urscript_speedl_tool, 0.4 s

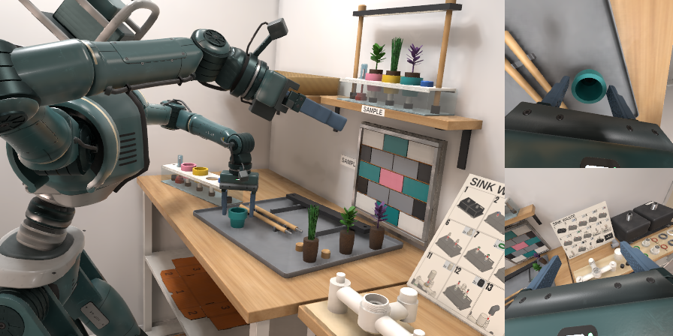R 119 93 755, 90 40 15, 16 0 -99, 110. L -19 467 1358, 0 100 0, -100 0 9, 70. Base. Camera 517, 1 24 97, 100 -5 0

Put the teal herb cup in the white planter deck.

speedl(in_tool([0.000, 0.000, 0.000, 0.00, 0.00, 0.00]), a=5) # right
rq_move(0) # right
speedl(in_tool([0.000, 0.000, 0.000, 0.00, 0.00, 0.00]), a=5) # left
rq_move(134) # left
set_base([0.000, 0.000, 0.000])
